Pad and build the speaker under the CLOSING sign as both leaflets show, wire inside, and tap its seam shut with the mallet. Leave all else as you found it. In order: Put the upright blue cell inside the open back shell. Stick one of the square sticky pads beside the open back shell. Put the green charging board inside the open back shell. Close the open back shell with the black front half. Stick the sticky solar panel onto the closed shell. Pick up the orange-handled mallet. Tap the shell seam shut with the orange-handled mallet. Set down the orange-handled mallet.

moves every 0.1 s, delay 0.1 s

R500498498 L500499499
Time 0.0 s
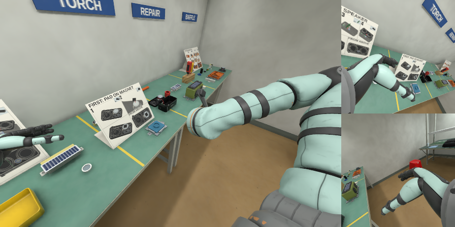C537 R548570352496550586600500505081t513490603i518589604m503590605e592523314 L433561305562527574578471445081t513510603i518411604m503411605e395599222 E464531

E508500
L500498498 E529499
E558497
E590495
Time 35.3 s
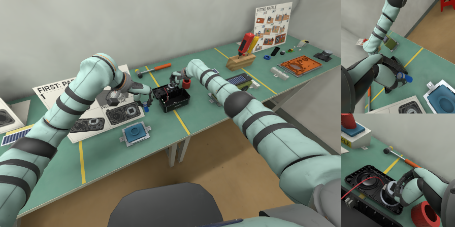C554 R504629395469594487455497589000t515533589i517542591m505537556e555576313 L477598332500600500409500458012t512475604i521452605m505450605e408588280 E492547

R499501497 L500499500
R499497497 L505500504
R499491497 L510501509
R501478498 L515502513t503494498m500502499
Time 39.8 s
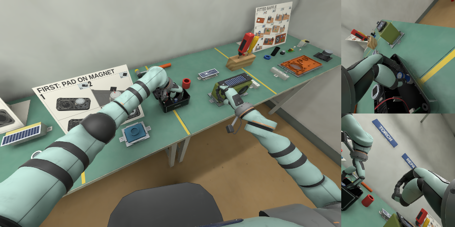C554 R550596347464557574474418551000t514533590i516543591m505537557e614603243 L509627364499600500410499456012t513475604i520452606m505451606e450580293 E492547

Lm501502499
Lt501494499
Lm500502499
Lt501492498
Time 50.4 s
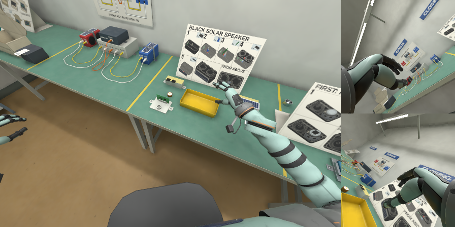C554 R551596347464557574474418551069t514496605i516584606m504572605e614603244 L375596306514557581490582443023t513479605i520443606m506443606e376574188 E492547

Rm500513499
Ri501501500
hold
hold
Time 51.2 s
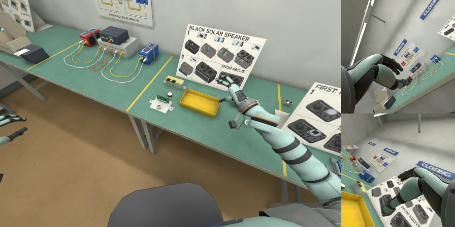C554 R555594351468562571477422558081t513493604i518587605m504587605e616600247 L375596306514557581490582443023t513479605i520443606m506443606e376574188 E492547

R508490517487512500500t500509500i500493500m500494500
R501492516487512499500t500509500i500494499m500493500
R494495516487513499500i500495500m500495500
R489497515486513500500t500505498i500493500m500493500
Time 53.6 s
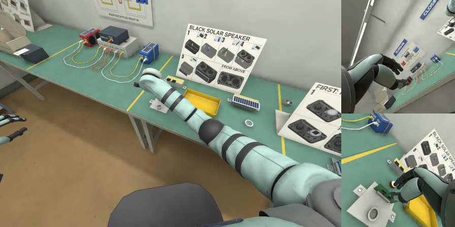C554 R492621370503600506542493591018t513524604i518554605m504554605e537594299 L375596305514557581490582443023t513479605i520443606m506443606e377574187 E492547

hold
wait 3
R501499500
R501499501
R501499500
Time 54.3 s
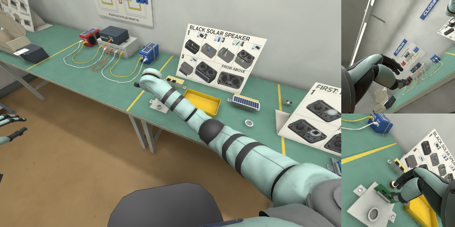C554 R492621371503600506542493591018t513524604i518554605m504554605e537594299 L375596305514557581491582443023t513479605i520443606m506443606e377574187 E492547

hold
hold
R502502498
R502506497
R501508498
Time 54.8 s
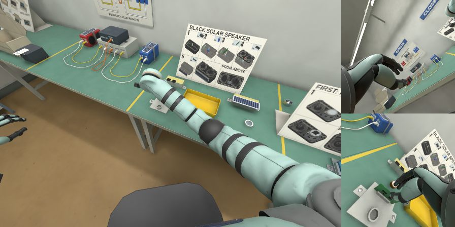C554 R492622371503600506542493591018t513524604i518554605m504554605e538594299 L375596305514557581491582443023t513479605i520443606m506443606e377574187 E492547

R501509498t500502500i500498500m500498500
R501508498t500504500i500496500m500495500
R502506499i500496500e503499502
Rt500503500i500496500m500495500
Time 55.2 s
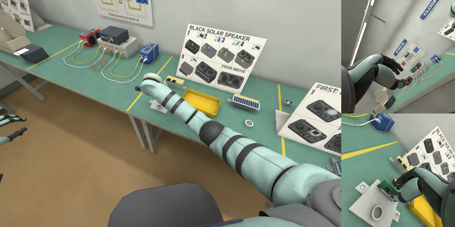C554 R492626370503600506542493591015t513525604i518553605m504553605e538595298 L375596305514557581491582443023t513479605i520443606m506443606e377574187 E492547

R501499499t500503500i500496500m500495500
Rt500503500i500495500m500495500
Rt500503500i500495500m500495500
Rt500503500i500495500m500495500
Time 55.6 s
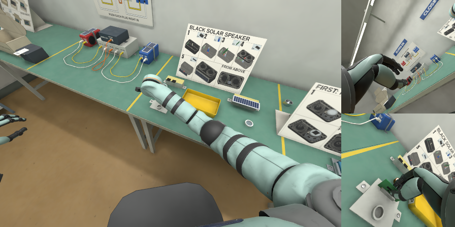C554 R492627370503600506542493591005t513529604i518547605m504546605e539595298 L375596305514557581490582443023t513479605i520443606m506443606e377574187 E492547

Rt500503500i500496500m500497500
Rt500504501m500499500
Rt500508497i500494497m500497498
Rt502517492i499488494m500493496
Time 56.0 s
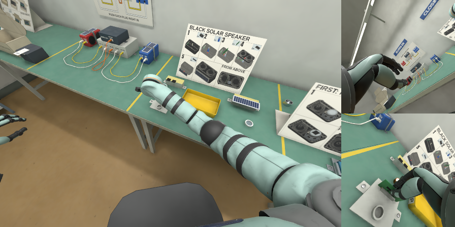C554 R492627370503600506542493591000t513531605i518543606m504543606e539595298 L375596305514557581491582443023t513479605i520443606m506443606e377574187 E492547

Rt503525487i498484491m501491494
Rt503524488
Rm500491495
hold
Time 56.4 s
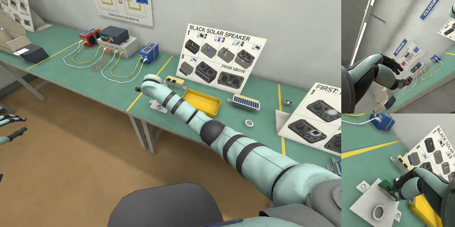C554 R492627370503600506542493591000t513533604i518541605m506542604e539595298 L375596305514557581491582443023t513479605i520443606m506443606e377574187 E492547

hold
R501494499
R501488499
R501477499
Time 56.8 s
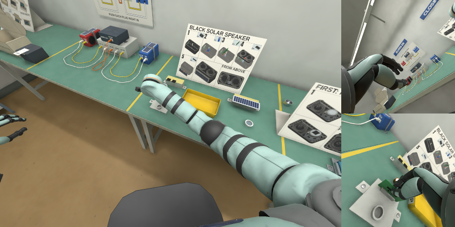C554 R492626370503600506542493591000t513533604i518541605m502542605e539595298 L375596305514557581491582443023t513479605i520443606m506443606e377574187 E492547

R502467500500499500500
R503465507500495500500
R504466514500491500500
R507471518500487500500
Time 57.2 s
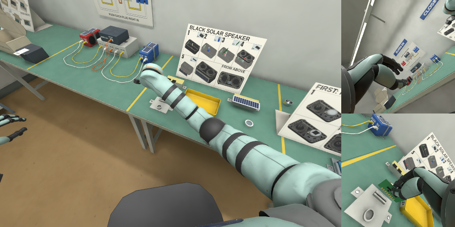C554 R492614372503600507538493592000t513533604i518541605m502541604e538592300 L375596305514557581491582443023t513479605i520443606m506443606e377574187 E492547

R509476519500483500500e519482517
R511477516500482500500
R512477512500482500500
R513477507501482501500
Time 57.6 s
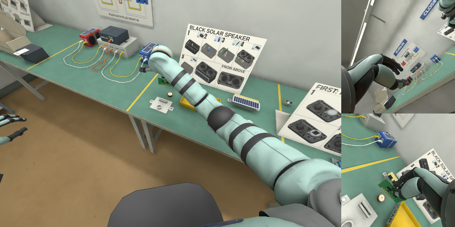C554 R495603380502600507515493599000t513533604i518541605m502541604e545585307 L375596305514557581490582443023t513479605i520443606m506443606e377574187 E492547

R513477503501481501500
R514478498500481500500
R514478494500482500500
R515478490500482501500
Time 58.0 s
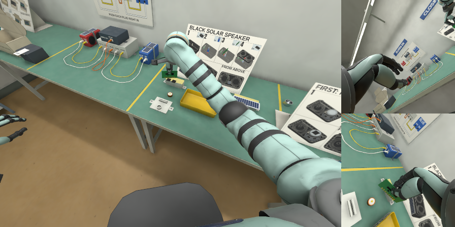C554 R501594382500600508487492599000t513533604i518541605m502541604e554583309 L375596305514557581491582443023t513479605i520443606m506443606e377574187 E492547

R516478486499482500500
R516478481499482500500
R517478477499482500500
R518478472499482500500
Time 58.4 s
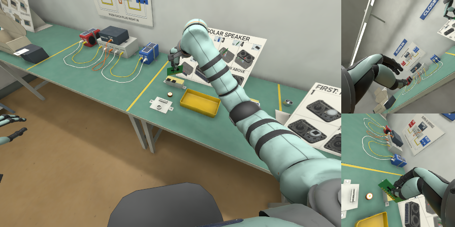C554 R507585376497600507460492591000t513533604i518541605m502541604e563583310 L375596305514557581491582443023t513479605i520443606m506443606e377574187 E492547

R518478468499481500500
R519478463499481500500
R519478461499482500500
R517482463498485500500
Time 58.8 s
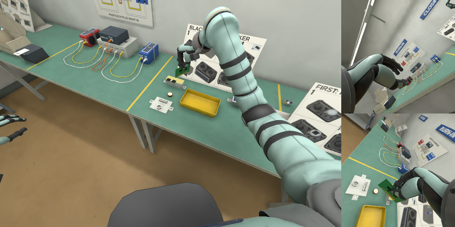C554 R514575362496600507435492576000t513533604i518542605m502541604e574583308 L375596305514557581491582443023t513479605i520443606m506443606e377574187 E492547

R514486467498488500500t503524488
R510490477499492500500
R506494486499496500500
hold
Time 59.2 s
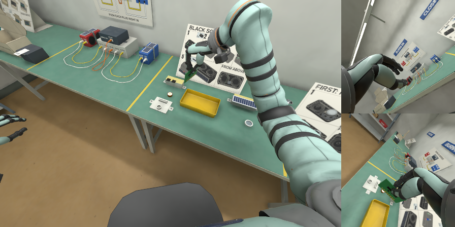C554 R520569349495600506422492562000t513533604i518542605m502541604e584580306 L375596305514557581490582443023t513479605i520443606m506443606e377574188 E492547

hold
R501499499499500500500
hold
hold
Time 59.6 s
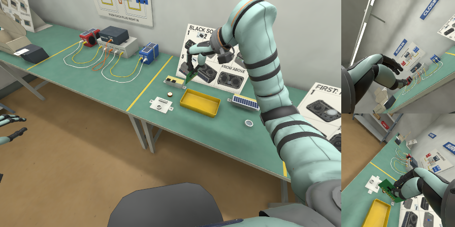C554 R520569347495600505421493561000t513533604i518542605m502541604e585579306 L375596305514557581491582443023t513479605i520443606m506443606e377574187 E492547

B499498500
B497494500
B494488499
B491483498
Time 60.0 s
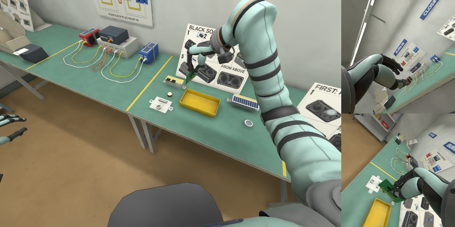C554 R521569347495600505421493561000t513533604i518542605m502541604e586579306 L375596305514557581491582443023t513479605i520443606m506443606e378574187 E492547

B489479497
B487475497
B485471497
B483466496
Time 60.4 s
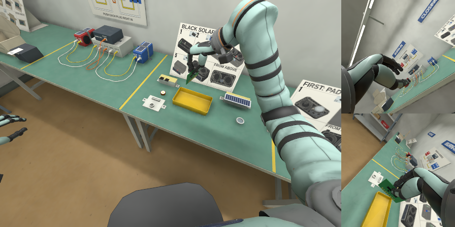C554 R521569347495600505421493561000t513533604i518542605m502541604e586579306 L375596305514557581490582443023t513479605i520443606m506443606e377574187 E492547

B480462495
B478458495
B477455495
B475452495
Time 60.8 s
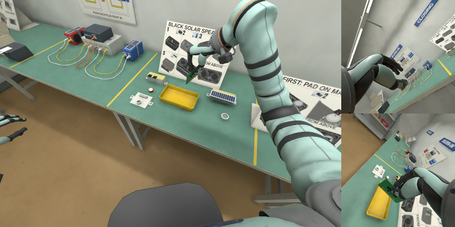C554 R521569347495600505421493561000t513533604i518542605m502541604e586579306 L375596305514557581491582443023t513479605i520443606m506443606e377574187 E492547

B473448494
B472446494
B471444494
B469441493
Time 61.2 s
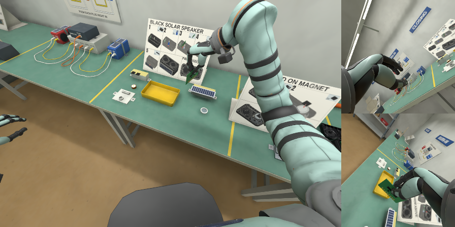C554 R521569347495600505421493561000t513533604i518542605m502541604e586579306 L375596305514557581491582443023t513479605i520443606m506443606e377574187 E492547

B468439493
B468438493
B467437492
B467436492
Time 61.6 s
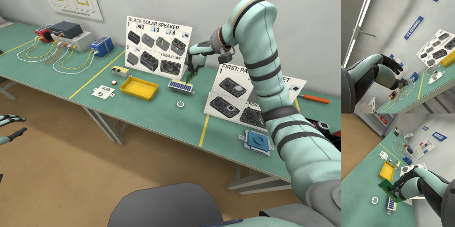C554 R521569347495600505421493561000t513533604i518542605m502541604e586579306 L375596305514557581490582443023t513479605i520443606m506443606e377574187 E492547

Rt502525487i498484492m502491495 B467436493
B467436493
B466436493
B467437493
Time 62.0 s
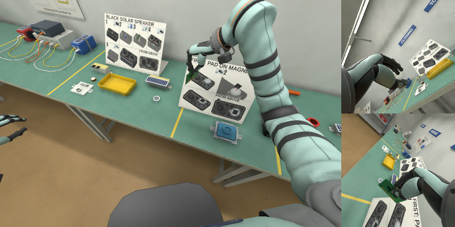C554 R520569347495600505421493561000t513534604i517542605m503542605e585579306 L375596305514557581491582443023t513479605i520443606m506443606e377574187 E492547

B468438493
B468439493
B469441493
B470443493
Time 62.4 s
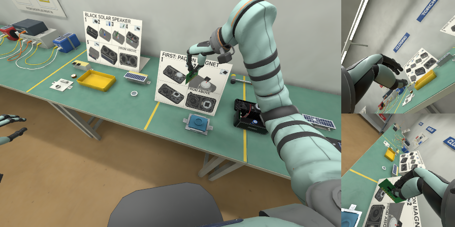C554 R520569347495600505421493561000t513534604i517542605m503542605e585579306 L375596305514557581490582443023t513479605i520443606m506443606e376574188 E492547

R500498499 B472445493
B473448494
B474451495
B476454495
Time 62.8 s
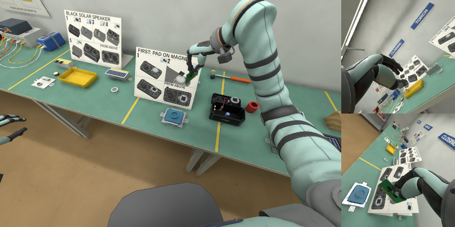C554 R520569347495600505421493561000t513534604i517542605m503542605e585579306 L375596305513557581490582443023t513479605i520443606m506443606e376574188 E492547

B478457495
B480461495
B482465496
B484469497
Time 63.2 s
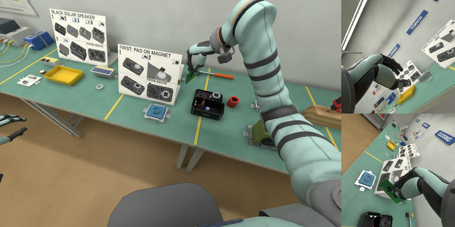C554 R520569347495600505421493561000t513534604i517542605m503542605e585579306 L375596306513557581490582443023t513479605i520443606m506443606e376574188 E492547

Rm501492496 B486473497
B489478497
B491483498
B494488499
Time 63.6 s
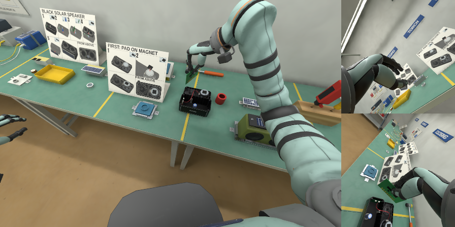C554 R520569347495600505421493561000t513534603i517542605m504542605e584579307 L374596306513557581490582443023t513479605i520443606m506443606e376574188 E492547

B496492499
hold
hold
hold
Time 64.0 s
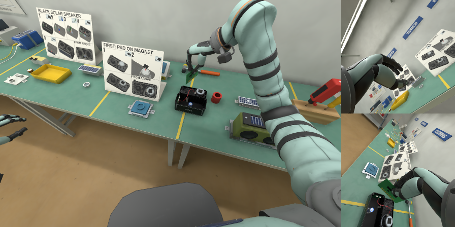C554 R520569347495600505421493561000t513534603i517542605m504542605e585579306 L375596306513557581490582443023t513479605i520443606m506443606e376574188 E492547

hold
hold
hold
R509498489
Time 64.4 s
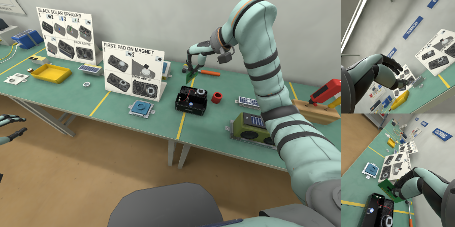C554 R520569347495600505421493561000t513534603i517542605m504542605e586579306 L375596305514557581491582443023t513479605i520443606m506443606e377574187 E492547

R516496479
R523494471501500499500
R529494464501499498500e533495483
R533494462501498498500e535496478
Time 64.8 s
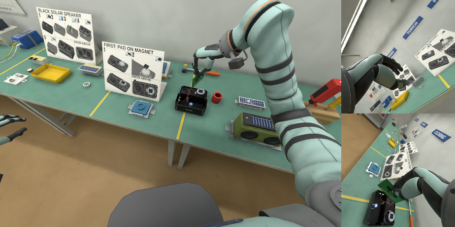C554 R526568339495600506421493562000t513534603i517542605m504542605e594578302 L375596305514557581491582443023t513479605i520443606m506443606e377574187 E492547

R536494465501496498500e535496474
R539494472502492498500e532499472
R540494481503489497500e526503473
R536495497504486497500e513505483
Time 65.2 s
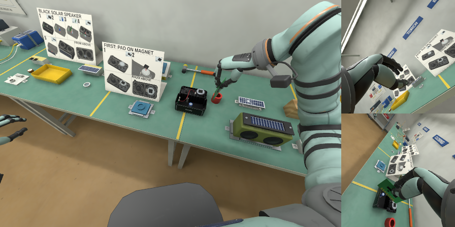C554 R542566325497600510417492556000t513534603i517542605m504542605e609577291 L375596306514557581490582444023t513479605i520443606m506443606e376574188 E492547

R529495513504484497500t503524488e500506496
R520498528504483498500
R512500538504483498500
R506502544504484498500e476500523
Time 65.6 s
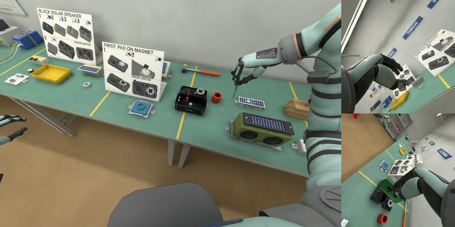C554 R554564330497599515406492534000t513534603i517542605m504542605e609580289 L375596306514557581490582443023t513479605i520443606m506443606e376574188 E492547

R501503547504486498500e470499527
R496505548504488499500
R493507547504489499500e471493524
R490510546503491499500
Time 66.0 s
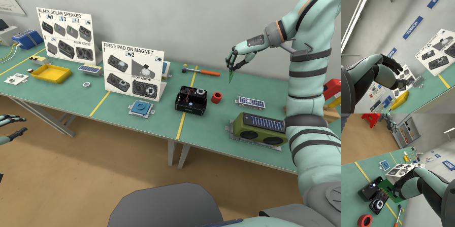C554 R555566351495598519401492513000t513534603i517542605m504542605e598579299 L375596305513557581490582443023t513479605i520443606m506443606e376574188 E492547

R487513544502494500500
R482517540502497500500
R478521536501500500500
R474526527499504500500
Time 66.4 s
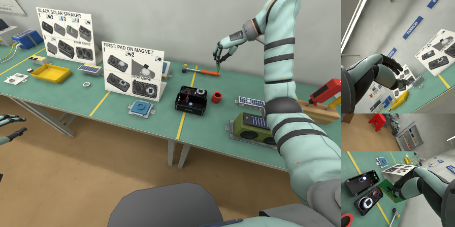C554 R549573370492598519400492502000t513534603i517542605m504542605e583576308 L375596305513557581490582443023t513479605i520443606m506443606e376574187 E492547

R471530516497508501500e466514502
R472531503496513501500
R475531492495516501500
R478529484495516502500
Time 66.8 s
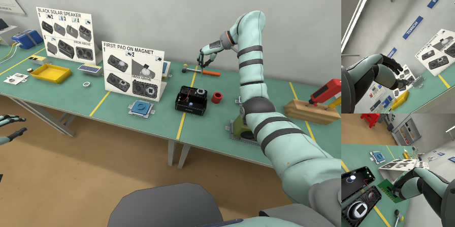C554 R537586378493599514401491514000t513534603i517542605m504542605e570581309 L375596305514557581491582443023t513479605i520443606m506443606e377574187 E492547

R481527478495516502500
R484524475495517502500e492534476
R486523475495516502500
R489523478495513501500
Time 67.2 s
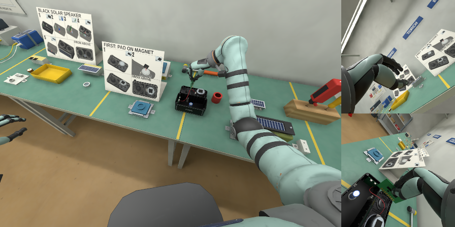C554 R527599369493599509409490539000t513534603i517542605m504542605e566597300 L375596305514557581490582443023t513479605i520443606m506443606e377574187 E492547

R492522483496510501500
R496519490
R499515496499501500500t504524488i499484492m500491495
R501510499
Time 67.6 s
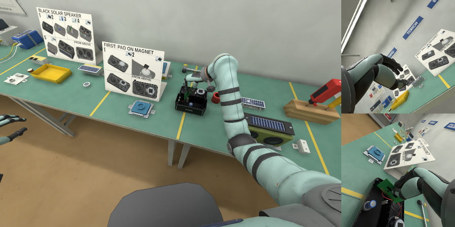C554 R523609362493600504416492553000t513534603i517542605m504542605e565606292 L375596305514557581491582443023t513479605i520443606m506443606e377574188 E492547

R501506499500500500500
hold
hold
hold
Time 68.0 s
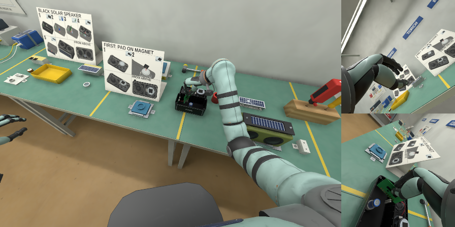C554 R523612362493600504416492554000t514534603i517542605m507542605e564607290 L375596305514557581490582443023t513479605i520443606m506443606e377574188 E492547

Re508498501
Re528492504
Re542484507
Re544478508
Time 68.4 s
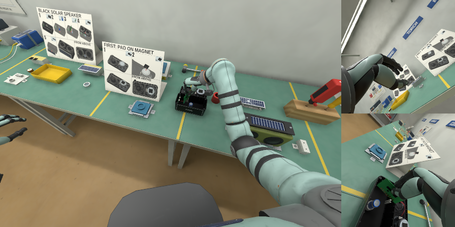C554 R523612362494600504416492554000t514534603i517542605m507542605e570606291 L375596305514557581491582443023t513479605i520443606m506443606e377574188 E492547

Re541474509
Re538470509
Re534467509
Re528465509
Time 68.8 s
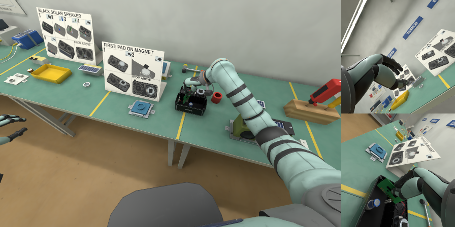C554 R523612362494600504416493554000t514534603i517542605m507542605e588594295 L375596305514557581490582443023t513479605i520443606m506443606e376574188 E492547

Re518474506
hold
hold
R501499499500500501500t504524487m498490494
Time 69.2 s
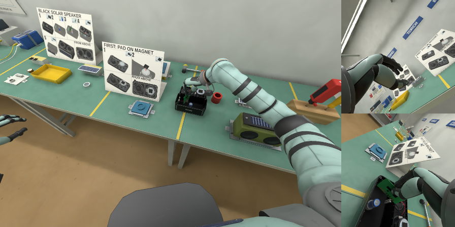C554 R523612362494600504416492554000t514534603i517542605m507542605e596584298 L375596305514557581490582443023t513479605i520443606m506443606e377574188 E492547

R502502499503501503500
R503506499506501505500
R503510498506501505500t504523488m502492496
R502511498504500504500
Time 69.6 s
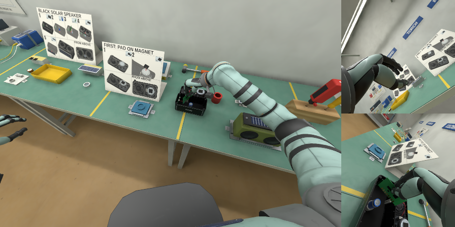C554 R524614362490599508417487554000t514534603i517543605m502541604e597587295 L375596305514557581491582443023t513479605i520443606m506443606e377574188 E492547

R501509499502495502500
R500506500500490500500
R501503499500486500500
R501501499500484500500
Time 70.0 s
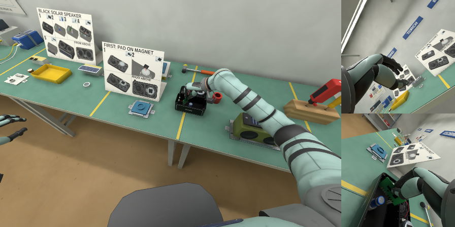C554 R523619362486598511414482547000t514534603i517543605m503541605e597590293 L375596306514557581490582443023t513479605i520443606m506443606e376574188 E492547

R501500499500485500500
R501500499500487500500
R501500500500492500500
R501500499500496500500t502523488
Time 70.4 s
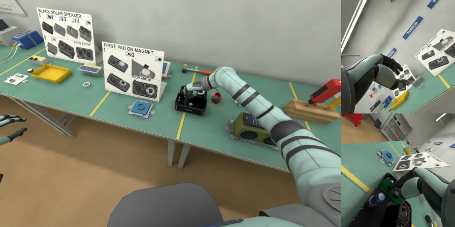C554 R524619362483598507405482526000t514534603i517543605m503541605e595589295 L375596305514557581490582443023t513479605i520443606m506443606e377574188 E492547

R501499499500498500500
hold
hold
R501498499500499500500
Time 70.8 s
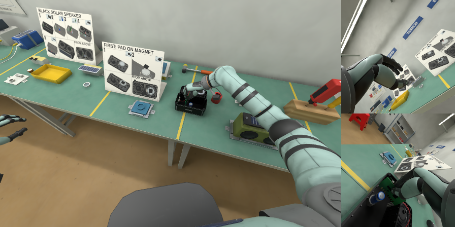C554 R524620362483598507404482522000t514534603i517543605m503541605e594588296 L375596305514557581490582443023t513479605i520443606m506443606e377574188 E492547

R501498499500496501500
R501499500500493502500
R501501500500492502500
R501503500500492502500
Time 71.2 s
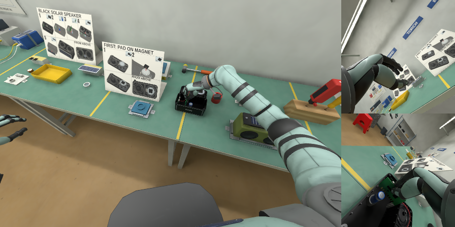C554 R524620362481598505403481517000t514534603i517543605m503541605e593588297 L375596305514557581491582443023t513479605i520443606m506443606e377574188 E492547

R501503499500494502500
R501503499t501522488m501492495
R501504500
R502504500
